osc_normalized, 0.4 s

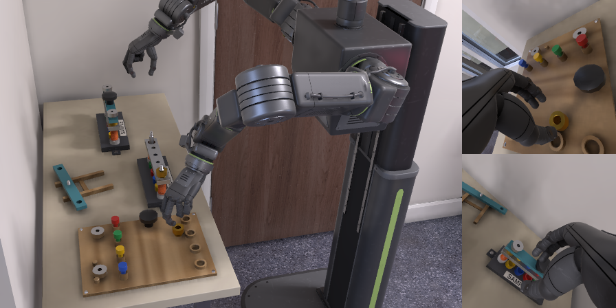R 493 -310 213, 1 0 -100, 100 1 1, 35, tips 13 16 105, 19 63 105, 5 63 105, -8 34 55, -18 33 50. L 479 136 58, 0 0 -100, -81 -58 0, 35, tips 12 -16 105, 20 -63 105, 5 -63 106, -8 -34 55, -18 -33 50. Base. Camera 666 1125 856, -25 -81 -53, -96 27 4

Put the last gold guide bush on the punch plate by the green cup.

[0.000, 0.000, 0.000, 0.000, 0.000, 0.000, 0.14, 0.000, 0.000, 0.000, 0.000, 0.000, 0.000, 0.000, 0.000, 0.000, 0.000, 0.000, 0.000, 0.000, 0.000, 0.000, 0.003, -0.001, -0.179, 0.003, 0.003, -0.012, 0.37, -0.001, -0.039, 0.000, 0.000, 0.032, 0.000, 0.000, 0.032, 0.000, 0.000, 0.000, 0.000, 0.000, 0.000, 0.000, 0.000, 0.000, 0.000]
